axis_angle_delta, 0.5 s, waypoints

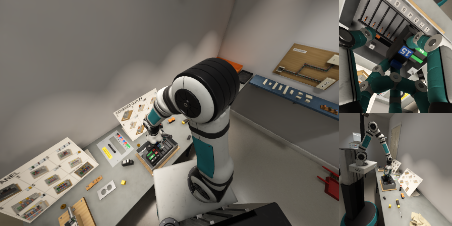R 365 181 191, 1 0 -100, -24 97 0, 48, tips 0 -61 147, 41 -14 148, -12 -17 93, -9 12 150, -15 -5 150. Base. Camera 15 171 921, 62 -15 -77, -23 -97 0

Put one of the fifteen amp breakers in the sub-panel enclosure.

position: 0.0 0.1 -2.5; rotation: 0.27 0.96 0.06 0.3; gripper: 4.5; thumb: 0.0 -0.1 0.0; index: -1.2 0.4 -0.3; middle: 0.0 0.0 0.0; ring: 0.4 -0.4 -0.3; little: 0.7 0.0 -0.3
base: 0.0 0.0 0.0
